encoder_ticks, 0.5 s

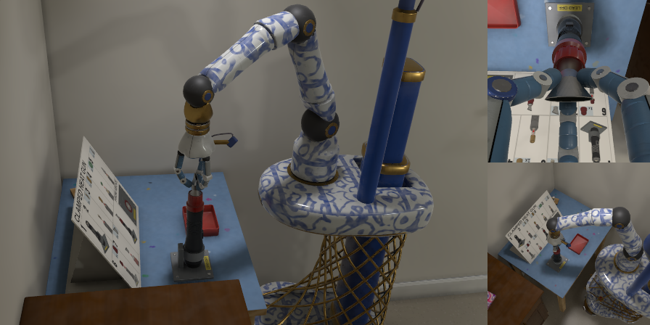R joints -26 18 6 101 -3 61 -32, 439 220 278, 1 -1 -100, 44 90 0, 16, tips 0 -16 146, 14 9 146, -14 7 146. Torso joints 522. Base. Camera 528 1419 1026, -15 -86 -49, -99 13 7
1757,2247,2114,3199,2019,2746,1687,16,0,-16,146,14,9,146,-14,7,146,522,0,0,2048

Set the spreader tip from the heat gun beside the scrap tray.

1793,2202,2097,3193,2029,2794,1669,1,0,-5,140,-1,-1,137,1,1,138,522,0,0,2048
